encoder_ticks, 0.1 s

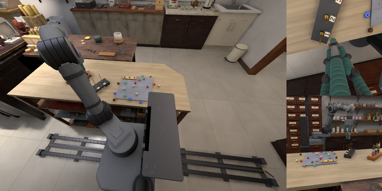R joints 37 14 15 87 -29 94 -19, 401 -361 176, -1 0 -100, -87 -50 1, 20. Torso joints 677. Camera -53 96 661, 6 -59 -81, -100 -10 0
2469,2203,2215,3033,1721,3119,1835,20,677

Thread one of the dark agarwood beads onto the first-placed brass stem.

2457,2182,2261,2953,1712,3158,1851,11,677
